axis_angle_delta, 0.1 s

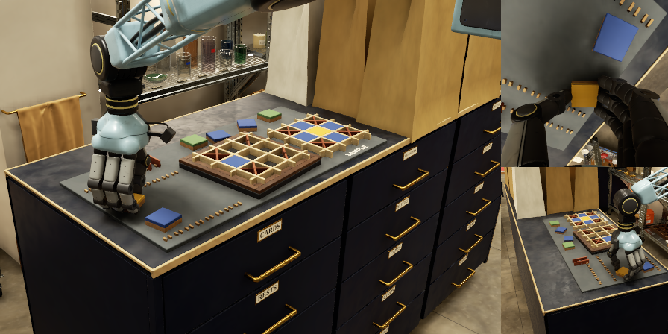R 710 379 36, -1 3 -100, -40 92 3, 43, tips 0 -34 175, 30 31 178, 0 33 178, -30 31 177. Base. Camera -117 997 574, 58 -70 -42, -76 -65 2

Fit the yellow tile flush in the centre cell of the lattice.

position: 0.0 0.0 0.0; gripper: 2.8; thumb: 0.0 2.2 -0.6; index: 0.0 -1.1 -0.2; middle: 0.0 -1.3 -0.3; ring: 0.0 -1.0 -0.2
base: 0.0 0.0 0.0
